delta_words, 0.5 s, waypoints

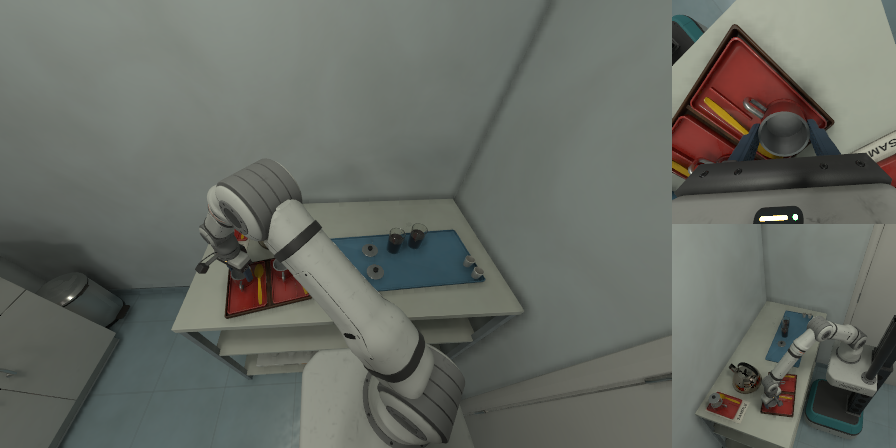R -331 686 419, 0 100 0, -89 0 47, 65. Base. Camera 1571, 0 72 69, 100 0 0

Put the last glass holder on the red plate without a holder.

R right 0 tipaway 0 open 15 B500500500
